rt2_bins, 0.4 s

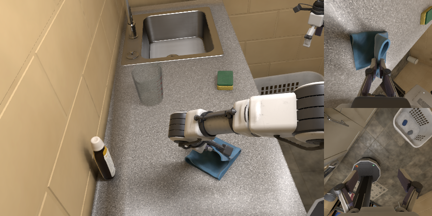R 563 -253 98, 0 0 -100, 0 -100 0, 96. L 560 460 95, 5 -53 -85, 8 -85 53, 7. Camera 216 907 803, 56 -46 -69, -71 -69 -11

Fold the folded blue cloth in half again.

0 128 128 128 128 128 128 0 128 133 126 83 124 128 238
